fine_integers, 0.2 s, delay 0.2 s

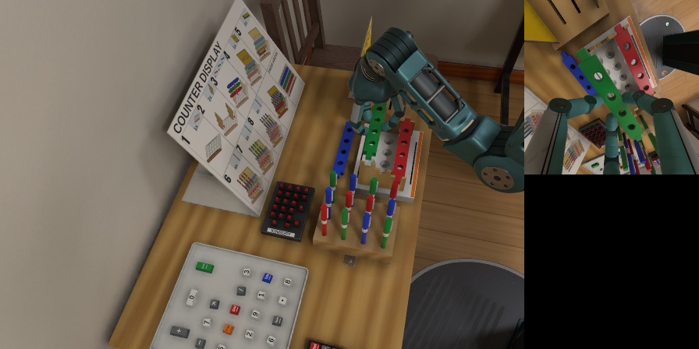R 431 -49 138, -8 5 -100, -75 66 9, 31, tips 0 -22 151, 23 13 153, -19 11 151. Base. Camera 161 578 936, 40 -41 -82, -81 -58 -11
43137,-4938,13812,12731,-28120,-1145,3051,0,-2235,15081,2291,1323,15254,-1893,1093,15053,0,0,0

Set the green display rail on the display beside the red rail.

40332,-6258,12180,12884,-27974,-1326,1565,0,-1518,14788,691,423,14519,-887,521,14546,27,0,2
